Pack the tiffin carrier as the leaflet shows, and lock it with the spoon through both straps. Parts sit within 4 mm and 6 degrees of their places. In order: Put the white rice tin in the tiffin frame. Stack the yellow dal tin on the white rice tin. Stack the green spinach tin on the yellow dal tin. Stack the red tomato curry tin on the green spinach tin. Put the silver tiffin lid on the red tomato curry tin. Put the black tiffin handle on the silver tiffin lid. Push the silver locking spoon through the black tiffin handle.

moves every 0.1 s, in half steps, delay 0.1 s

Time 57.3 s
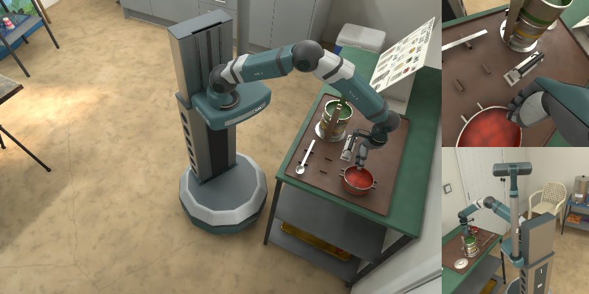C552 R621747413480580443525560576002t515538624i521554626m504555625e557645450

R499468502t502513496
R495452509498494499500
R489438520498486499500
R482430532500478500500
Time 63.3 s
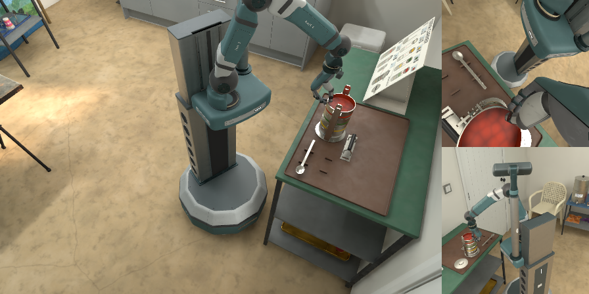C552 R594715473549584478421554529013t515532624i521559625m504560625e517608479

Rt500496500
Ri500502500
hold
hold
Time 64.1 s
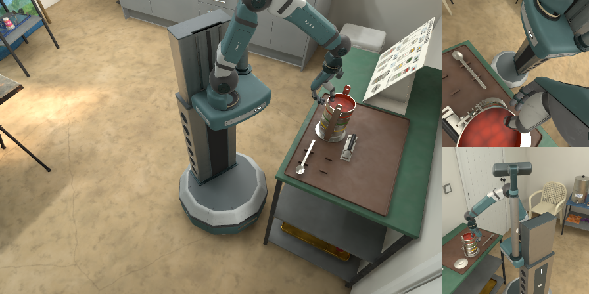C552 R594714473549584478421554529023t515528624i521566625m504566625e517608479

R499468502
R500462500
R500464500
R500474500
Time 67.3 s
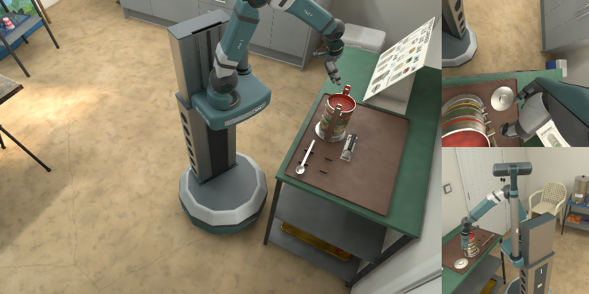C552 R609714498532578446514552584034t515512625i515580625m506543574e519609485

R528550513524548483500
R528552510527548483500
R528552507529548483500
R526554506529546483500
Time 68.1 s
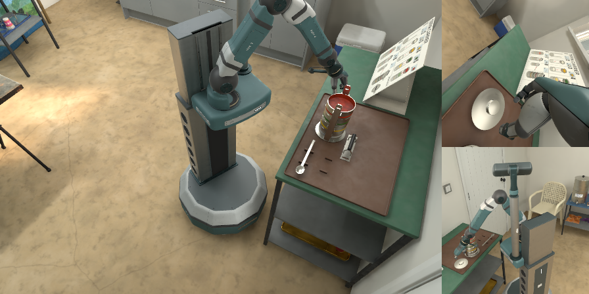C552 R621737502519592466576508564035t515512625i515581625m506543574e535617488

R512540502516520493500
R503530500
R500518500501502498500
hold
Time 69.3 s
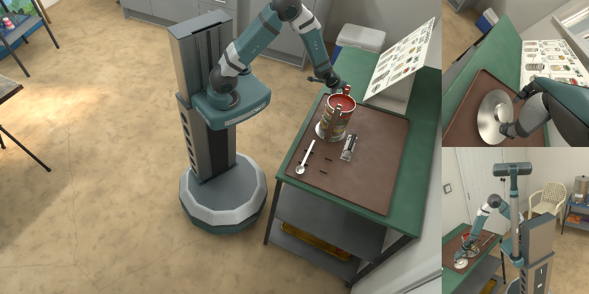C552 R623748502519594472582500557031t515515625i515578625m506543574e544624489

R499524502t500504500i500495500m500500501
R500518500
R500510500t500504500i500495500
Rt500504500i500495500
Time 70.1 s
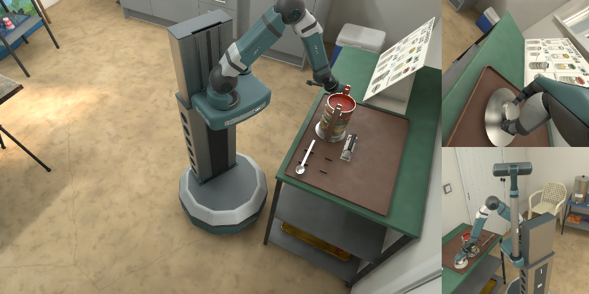C552 R623752503520594472582500557023t514519625i515571626m506543575e546626489

R498504499500500500500t501506499i501495499m500500499
Rt501513498i501491498m500500497
R498502496t502518496i502487496
R498498499i502486496m500500497
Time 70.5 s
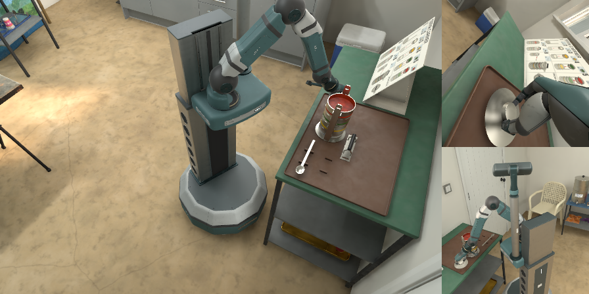C552 R623752502520594472582500557021t515520625i515570626m506543572e546626489

R500484500i502485496m500500497
R500466500t501513497i502487497m500500497
R503446497t500509498i501491498m500500497
R506426492500502500500t500508499i501492499m500500497
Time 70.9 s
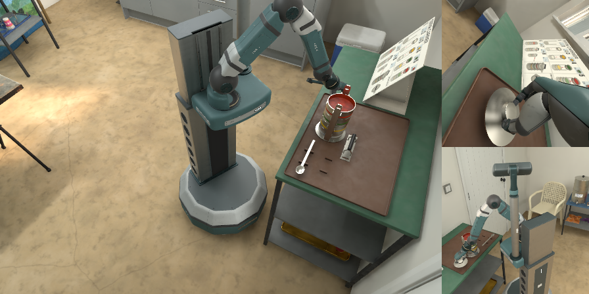C552 R623743502520594472582500557021t515521624i515570625m506543568e542622488

R510408488503506500500t500509498i501491498m500500497
R512398482504508501500t500511498i501489498m500500497
R515392479502508501500t501513498i502488497m500500497
R516392480502508501500t501514498i502487497m500501498
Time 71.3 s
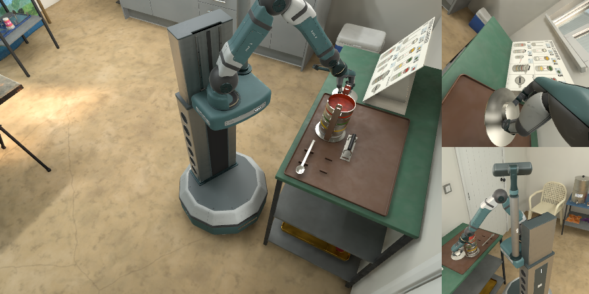C552 R626724499518594473585499553021t514521624i515570626m506544565e529614485

R515394479503508500500t502515497i502485496m500501498
R515392476503508500500t501516497
R513392474502508501500m500501499
R508400468502510501500
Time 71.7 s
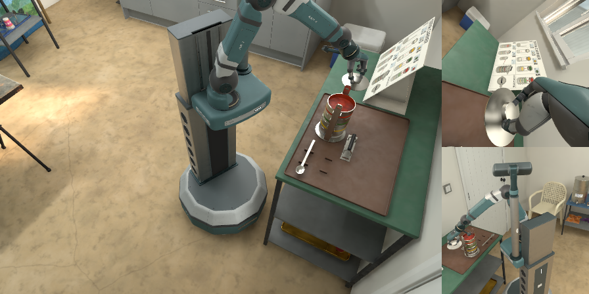C552 R629700494516595474588498548021t515521625i515570625m506545563e519609482

R486428450500510500500
R462462433498512499500
R442492425497512500500
R431510426494510501500
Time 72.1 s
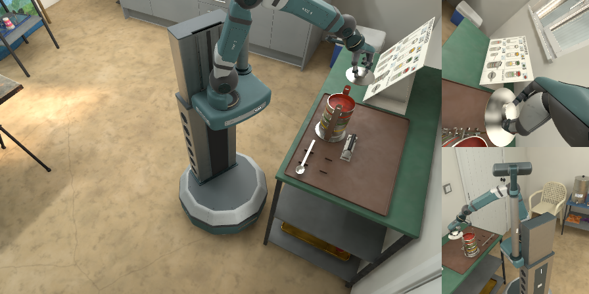C552 R620691480514595471592499539022t514521625i515570625m506545563e508606479

R434518436494508501500
R443516446497508500500
R459510459497506500500
R473506473497504500500
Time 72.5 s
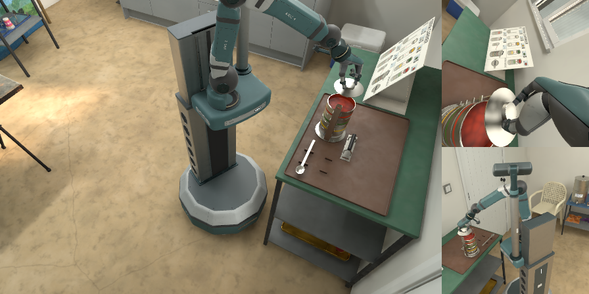C552 R609693470513594469594499535022t514521625i515570625m506545563e498604478

R486504486499502502500
R495502493
hold
hold
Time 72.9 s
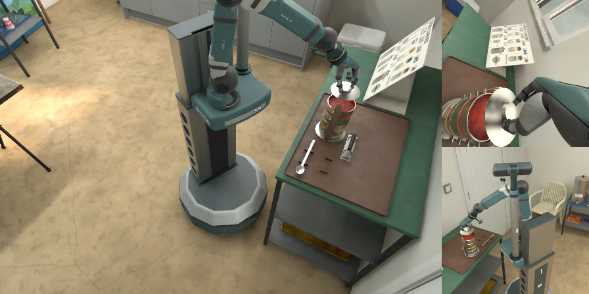C552 R607694468512594468594500534022t514521625i515570625m506545563e496604478

hold
R501512498500502500500
R503528497
R501540498500502500500
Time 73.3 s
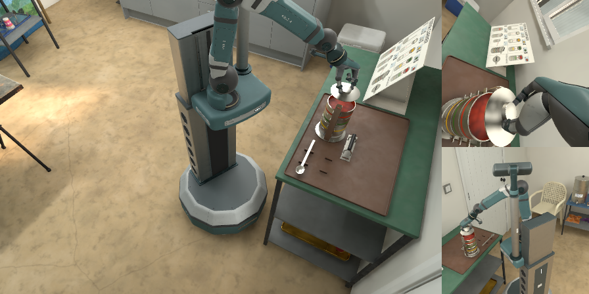C552 R608697468512594468594500533022t514521625i515570625m506545563e498604478

R500542500
R498536499
R500530500500500500500
R500516500
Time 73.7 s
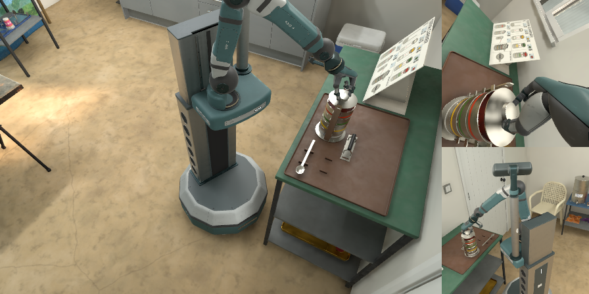C552 R608706468511594468594500533022t514521625i515570625m506545563e503605478

R499506502
hold
R500500500
hold
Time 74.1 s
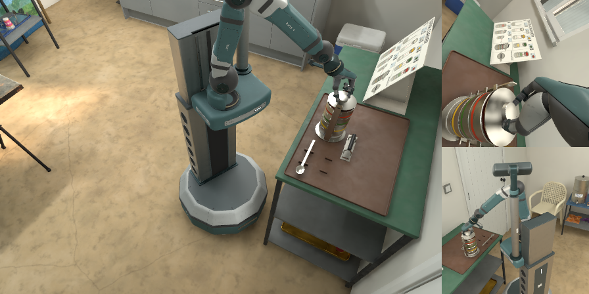C552 R608706468511594468594500533022t514521625i515570625m506545563e504605477

hold
R498502499t502516497
R500506500498500499500
R500508500
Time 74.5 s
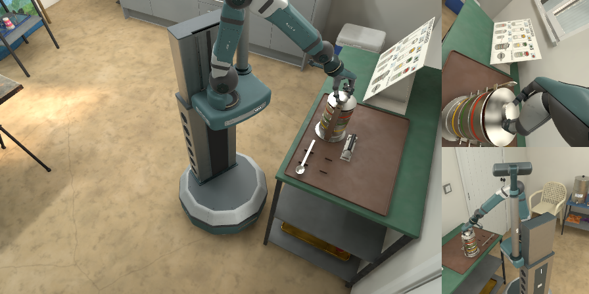C552 R608707468512594468594499533022t515521625i515570625m506545563e504605477

R500506500
R500506500500500500500
R500506500t501512498i501489498
R500504500t500504499i500496499
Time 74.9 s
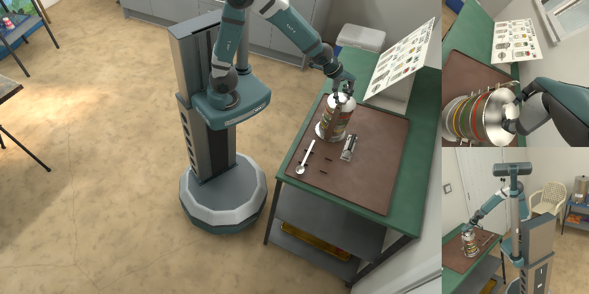C552 R608709468512594468594499533022t515521625i515570625m506545563e505605477

Rt500499500i500501500
Rt500497500i500503500
Rt500495500i500505500
Rt500490500i500511500m500499505
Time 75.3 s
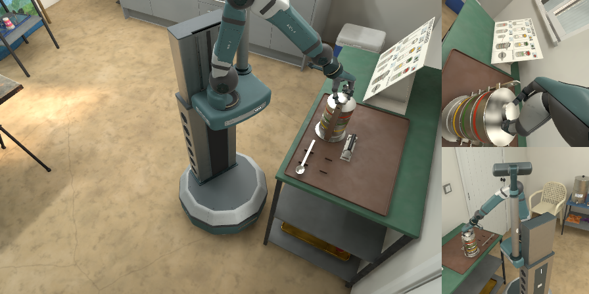C552 R608709468512594468594499533028t515517625i515575626m506545563e505605477

Rt500493500i500509500m500498507
Rt500497500i500505500m500498507
Rm500500506
Rm500500505
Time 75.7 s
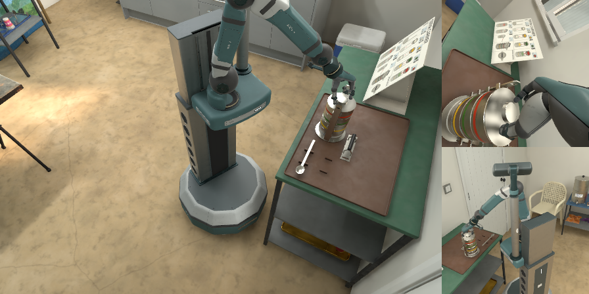C552 R608709468512594468594499533036t515512625i515582626m506543571e505605477

hold
hold
R500496500
R500484500
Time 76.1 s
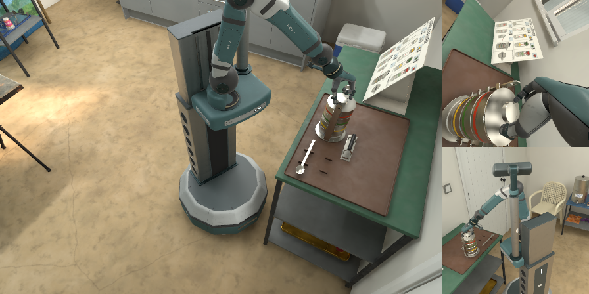C552 R608708468512594468594499533035t515512625i515582626m506543574e505605477

R501472496502502501500
R513466477505512509500
R528468456512522517500
R543474437517532527500
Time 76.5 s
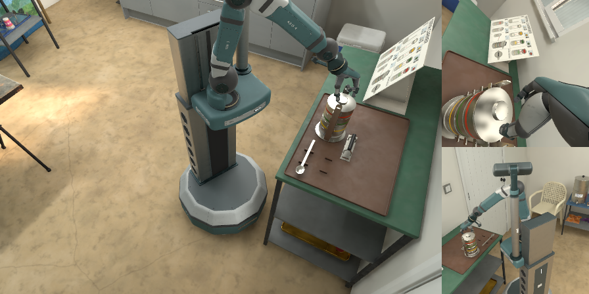C552 R610702463503596472597504525035t515512625i515582626m506543574e506605477

R549480427520538532500t500506500i500494500
R543510432520542532500t500502500i500498500
R533546444522544530500t501506499i501494499m500500499
R525570456522544530500t500504500i500494500m500501500
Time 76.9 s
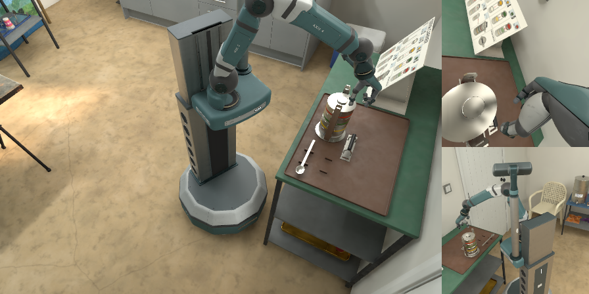C552 R619704451473596492596527497030t515516625i515578625m506543574e525612470

R521584465520544532500t500504500i500495500
R517590470518544532500t500503500i500496500m500500501
R516590471514544530500t501500500i500499500
R512578476511538524500t500505499i500494499m500500499
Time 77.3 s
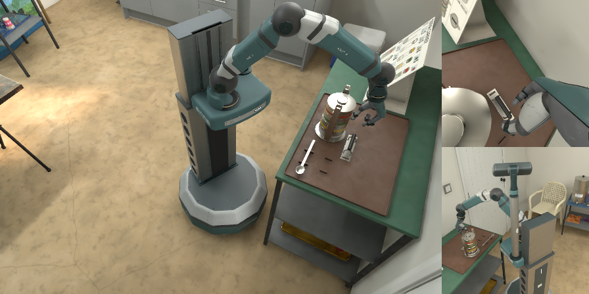C552 R622723445452586517581551472023t515520624i515572625m506543574e545626463

R508564484508530519500t500503500i500499500m500500501
R505548491504516511500t500504499i500496499m500500499
R501534496502506504500t500499500i500501500m500500501
R500518500t500499500
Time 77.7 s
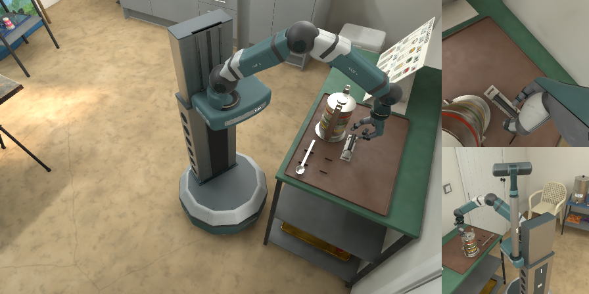C552 R623734443447580528570560463019t515523624i515570625m506543574e553635459

R500506500500500500500t500499501i500502501
hold
hold
hold
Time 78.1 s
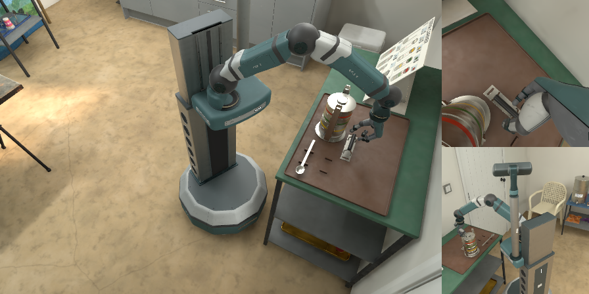C552 R623735443447580528571560463020t515522625i515572626m506543574e553635459

hold
R500510500t500504499i500497499
R499524502t500508499i500493499m500500498
R497536500t500503500i500498500m500500499
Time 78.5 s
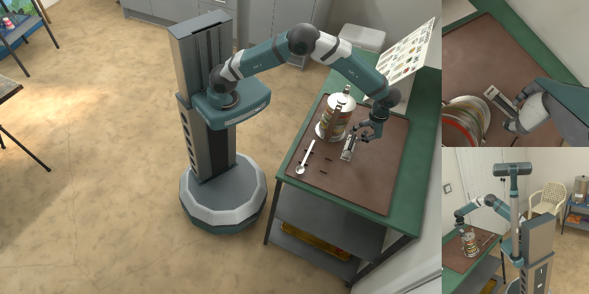C552 R623737443447580528571560463016t515525624i515569625m506543574e554636459

R497540500t500504499i500496499m500500499
R500536500t500499500i500499500m500500501
R500528500t500504499i500495499m500500499
R500522500t500502501i500498501m500500501
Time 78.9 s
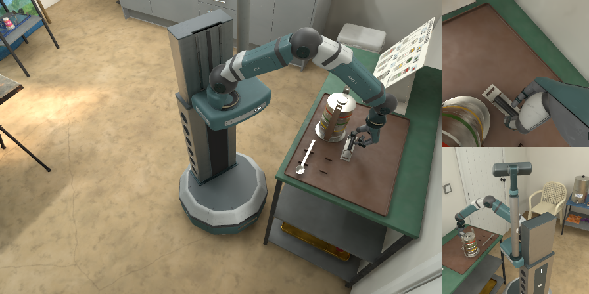C552 R623746443447580528571560463010t515529624i516565625m506543573e556640458

R498516499i500498501
Rt500502501i500498501
R500502500t500504500i500495500
Rt500505500i500494500
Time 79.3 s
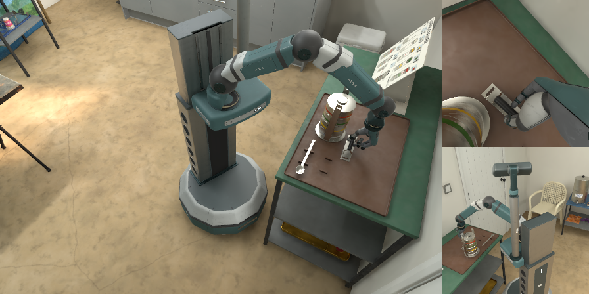C552 R623747443447580528571560463007t516531625i516563626m506543574e557641458

Rt499500500i500494500
Rt500501500i500497500
Rt500505498i501495498
Rt501511497i501493497m500500497
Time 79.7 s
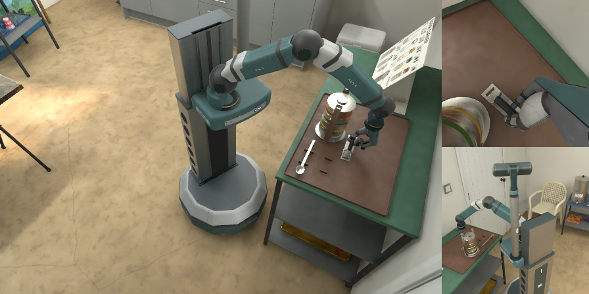C552 R623747443447580528571560463005t515532625i516559626m506543574e557641458

Rt501513496i502490496
R500498500t501511497m500500497
R500494500m500500497
R500482500m500500497
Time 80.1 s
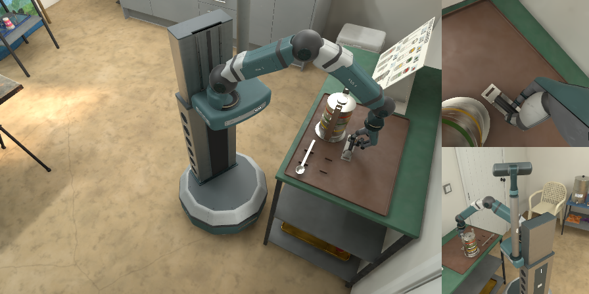C552 R623747443447580528571560463003t515534624i516559625m506544571e557640458

R500470500m500500497
R500452503
R501434506500502500500m500500497
R504418511
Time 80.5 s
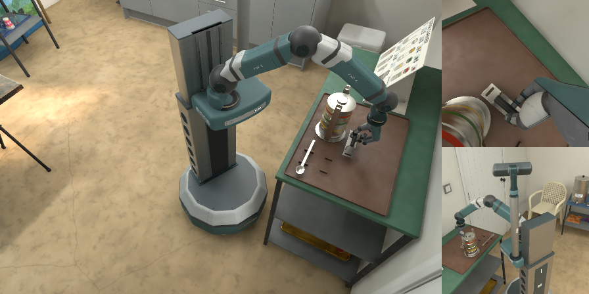C552 R623734444447580528570560462003t515534624i516559625m507544567e554636459

R507406513
R509400518m500500497
R508400519
R506400521
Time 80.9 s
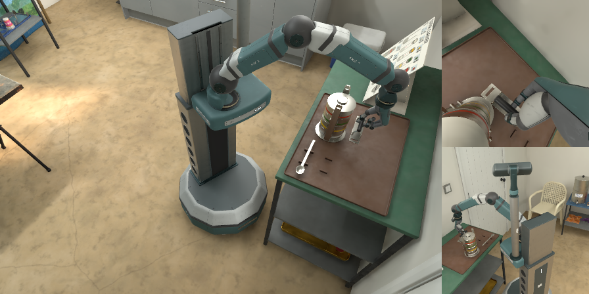C552 R625713448447580528571560462003t515534624i516559625m507544564e548629462

R502402523m500501499
R492404529
R478412536
R461428548500502500500
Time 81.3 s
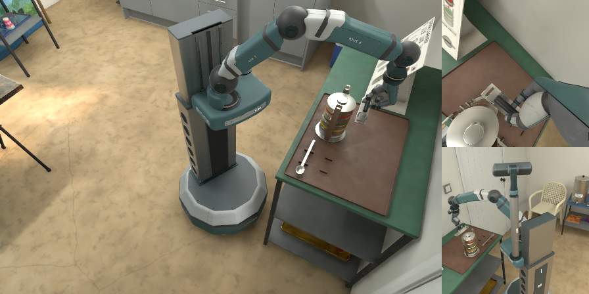C552 R623695454447580528571560462003t515534624i516559625m507545563e542623466

R446450554
R443474551
R449492541
R463502529500500503500
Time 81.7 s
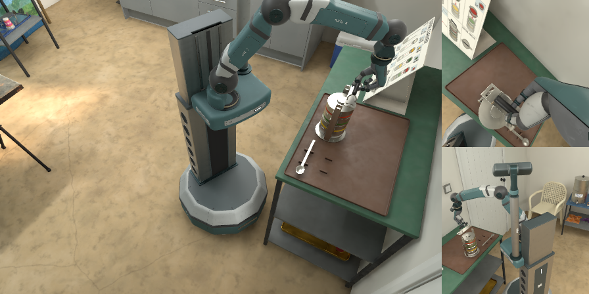C552 R610688465448580529570560461003t515534624i516559625m507545563e530614472

R475504518
R487504510
hold
hold
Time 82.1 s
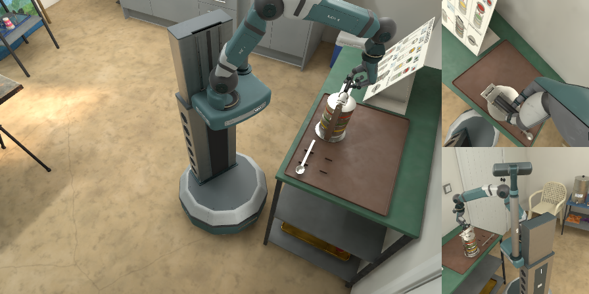C552 R608689467447580529570560461003t515534624i516559625m507545563e527612473

hold
hold
R500504497500504500500
R500510497500506497500
